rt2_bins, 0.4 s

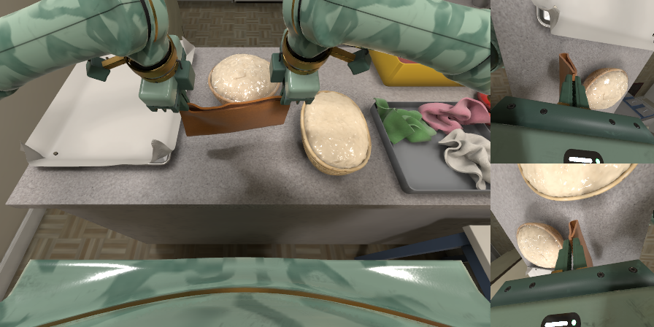R 460 -85 188, 33 2 -95, -94 -4 -33, 5. L 443 130 186, 32 -2 -95, 95 -6 32, 3. Base. Head 0 60. Camera 119 0 498, 50 0 -87, 0 -100 0

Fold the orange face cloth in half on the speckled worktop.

0 144 106 168 129 116 128 239 149 106 168 127 116 120 255 128 128 128 128 128
